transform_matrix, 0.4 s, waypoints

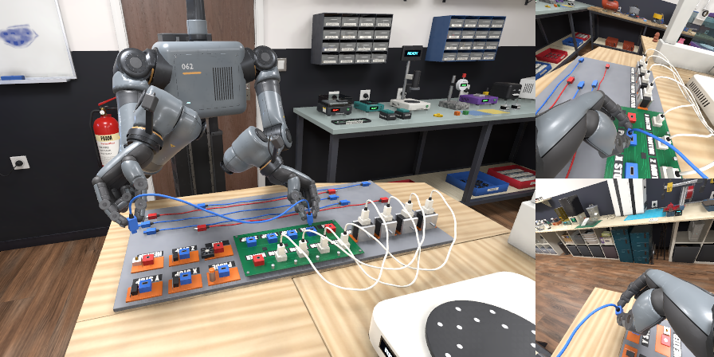R 637 -331 176, 71 6 -71, -16 -96 -24, 0, tips 14 35 123, 24 58 125, 6 45 63, -14 43 57. L 625 57 62, 70 -12 -71, 9 -97 25, 0, tips 11 -36 122, 24 -56 124, 6 -45 63, -14 -43 56. Base. Camera 1139 -344 444, -80 44 -41, 49 87 -1
right matrix: 0.691 -0.155 0.706 0.637 -0.279 -0.958 0.062 -0.331 0.668 -0.239 -0.705 0.176; gripper: 0.000; thumb: 0.014 0.035 0.123; index: 0.024 0.058 0.125; middle: 0.006 0.045 0.063; ring: -0.014 0.043 0.057
left matrix: 0.713 0.086 0.695 0.625 0.233 -0.965 -0.119 0.057 0.661 0.247 -0.709 0.062; gripper: 0.000; thumb: 0.011 -0.036 0.122; index: 0.024 -0.056 0.124; middle: 0.006 -0.045 0.063; ring: -0.014 -0.043 0.056
base: 0.000 0.000 0.000

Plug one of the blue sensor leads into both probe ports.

right matrix: 0.690 -0.155 0.707 0.636 -0.278 -0.958 0.061 -0.330 0.668 -0.239 -0.704 0.176; thumb: 0.018 0.046 0.120; index: 0.023 0.047 0.120; middle: 0.006 0.044 0.064; ring: -0.013 0.042 0.057
left matrix: 0.713 0.086 0.696 0.621 0.232 -0.966 -0.118 0.057 0.662 0.246 -0.708 0.062; thumb: 0.019 -0.045 0.120; index: 0.023 -0.047 0.121
base: 0.000 0.000 0.001
